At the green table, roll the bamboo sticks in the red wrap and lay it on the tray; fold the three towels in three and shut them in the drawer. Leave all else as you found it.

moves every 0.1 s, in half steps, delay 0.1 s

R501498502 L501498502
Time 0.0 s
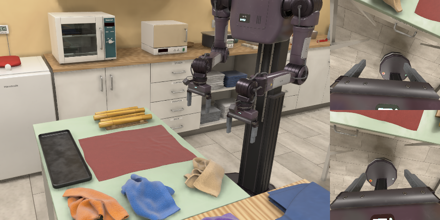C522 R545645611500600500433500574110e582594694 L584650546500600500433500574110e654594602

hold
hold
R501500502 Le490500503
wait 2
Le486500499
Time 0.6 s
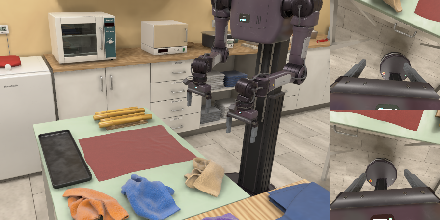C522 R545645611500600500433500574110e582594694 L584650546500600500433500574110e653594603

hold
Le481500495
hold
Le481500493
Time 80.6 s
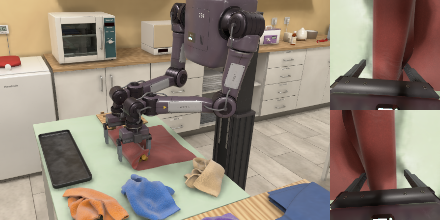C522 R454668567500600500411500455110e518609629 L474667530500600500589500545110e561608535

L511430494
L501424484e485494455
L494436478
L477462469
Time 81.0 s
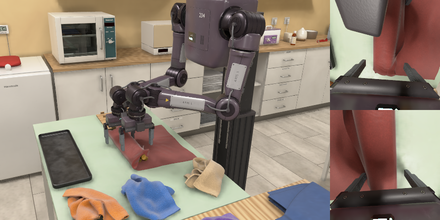C522 R454668567500600500411500455110e518609629 L476653528500600500589500545110e563608527

L462488461
L455498457
L457502459
L464518471
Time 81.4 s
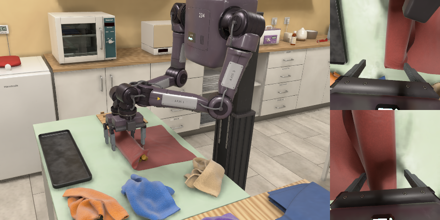C522 R454668567500600500411500455110e518609629 L467650519501600500590499545110e555606526

L477532484
L497528497
L514514508
L523504511
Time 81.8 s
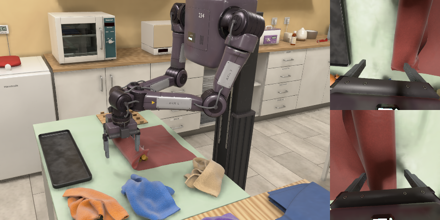C522 R454668567500600500411500455110e518609629 L464656516501600501590499545110e550605528

L524500509
L523500511
L520498511
L520500511
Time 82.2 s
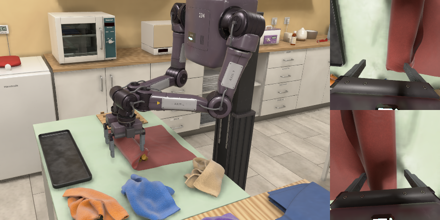C522 R454668567500600500411500455110e518609629 L468656519500600500590500545110e555606528

L521504509
L519510509
L517514508
L513516507
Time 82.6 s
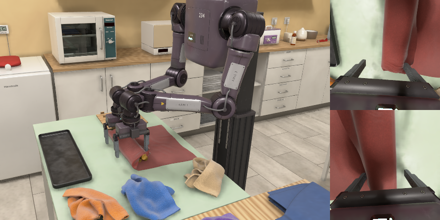C522 R454668567500600500411500455110e518609629 L472658520500600500589500545110e559608529

L509518505
L507520504
L510520504
L510520504
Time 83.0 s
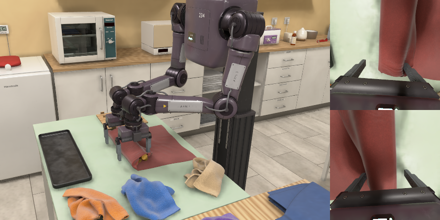C522 R454668567500600500411500455110e518609629 L474662521500600500590499545110e561608531

L510520504
L510520504
L509518505
L507510504
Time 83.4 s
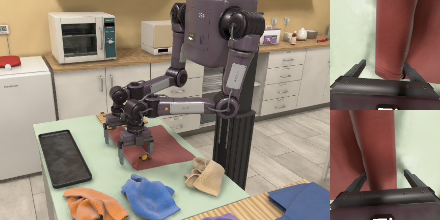C522 R454668567500600500411500455110e518609629 L476667522501600500589499545110e563608533

hold
hold
hold
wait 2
R510500504 L506500506
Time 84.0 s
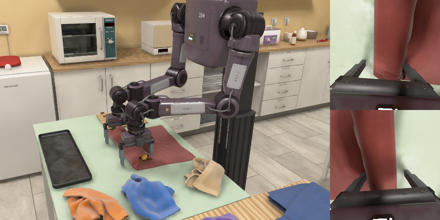C522 R454668567500600500411500455110e518609629 L476668523500600500590500545110e563609534

R517500508 L510500513
R513500507 L503500520
R506502503 L495500526
L488502527
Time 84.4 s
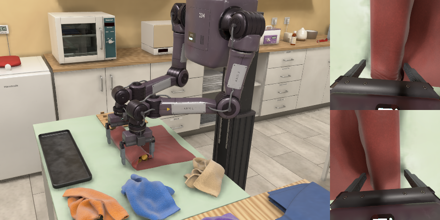C522 R456668568500600500411500455110e520609630 L477668526500600500590500545110e564609534

R500502500 L486504526
L493500516
hold
hold
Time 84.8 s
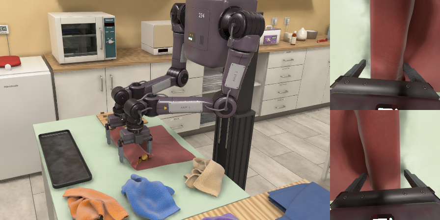C522 R456669568500600500411500455110e520609630 L475668530500600500590500545110e562608535

hold
R501498501500500500497 L500500500500500500497
hold
L501498501
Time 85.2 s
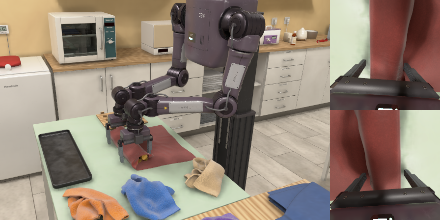C522 R456668568500600500411500455110e520609630 L475668530501600500590499545110e562608535

hold
R503498500500500500496 L503498500499500501497
R503498500500500500497
L503500500500500500497
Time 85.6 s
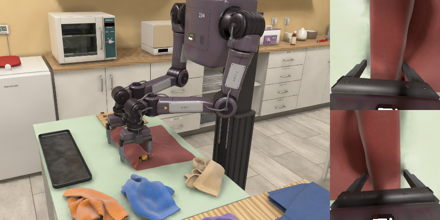C522 R456668568500600500411500455104e520609630 L475668530500600500590500545104e562608535

R501500501500500500497
L501498501500500500497
R501498501500500500497
R503498500 L500498500500500500497
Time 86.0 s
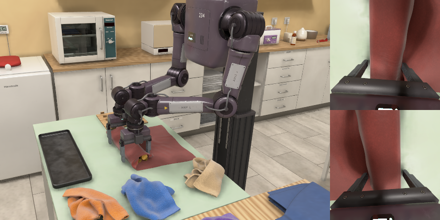C522 R456668568500600500411500455098e520609630 L475668530500600500590500545098e562608535

R501498499500500500497
L503498500500500500497
R501498501500500500497
L503500500500500500497
